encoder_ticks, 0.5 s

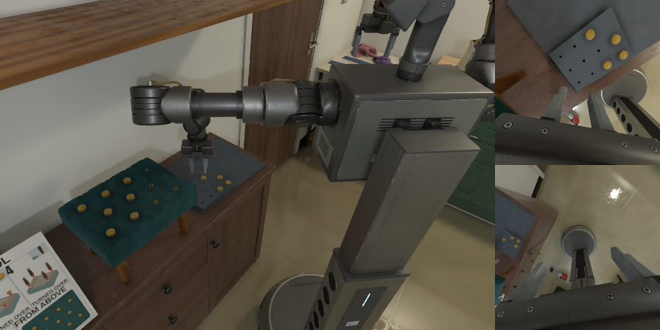R joints 159 8 -123 113 -40 55 -160, 381 -68 581, 0 0 -100, 0 -100 0, 110. L joints 39 91 -65 122 -67 -13 113, 282 532 173, 0 0 -100, -9 -100 0, 37. Torso joints 877. Base. Camera -652 525 970, 76 -14 -64, -14 -99 6
3860,2143,654,3336,1588,2675,228,110,2494,3078,1310,3432,1281,1900,3339,37,877,0,0,2048

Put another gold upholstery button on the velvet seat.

3860,2143,654,3337,1588,2674,229,110,2450,2870,1277,3348,1286,1756,3383,37,877,0,0,2048
